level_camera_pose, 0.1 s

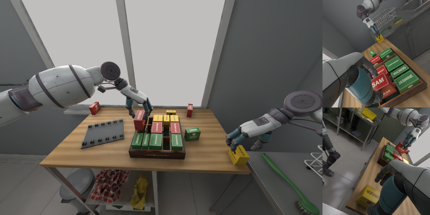R 374 413 318, 0 100 1, -100 0 9, 72, tips 21 12 153, 30 104 155, 6 104 155. L -118 347 471, -1 100 1, -100 -1 4, 39, tips 21 -28 153, 30 -87 154, 5 -88 154. Base. Head 2 32. Camera 1422, 0 53 85, 100 0 0
R594603330500600501400500509072t500500500i500500500m500500500 L471587368499600501400499504039t500500500i500500500m500500500 B500500500 E500500

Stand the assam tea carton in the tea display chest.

R594603329500600501400500509068t500503500m500499500 L471588368500600500400500504024t501484496i500511498m500504499
